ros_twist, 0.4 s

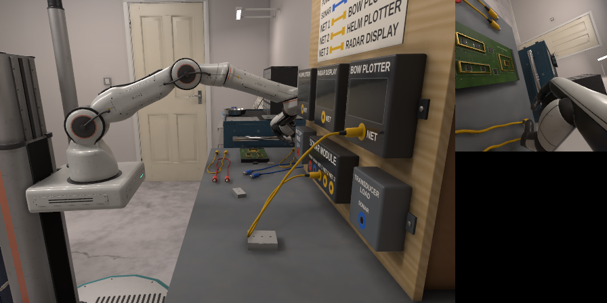R 793 326 898, 44 32 -84, -44 89 11, 14, tips 24 42 154, 25 92 156, 9 61 105, -14 57 94, -31 56 84. Base. Camera 448 -959 1175, 5 97 -23, 100 -5 -1

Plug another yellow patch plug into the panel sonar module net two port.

twist: {linear: {x: 0.085, y: 0.026, z: -0.014}, angular: {x: 0.05, y: -0.36, z: -0.05}}
gripper: {position: 0.014}
thumb: {thumb_x: 0.000, thumb_y: 0.000, thumb_z: 0.000}
index: {index_x: 0.000, index_y: 0.000, index_z: 0.000}
middle: {middle_x: 0.000, middle_y: 0.000, middle_z: 0.000}
ring: {ring_x: 0.000, ring_y: 0.000, ring_z: 0.000}
little: {little_x: 0.000, little_y: 0.000, little_z: 0.000}
cmd_vel: {linear: {x: 0.000, y: 0.000}, angular: {z: 0.000}}
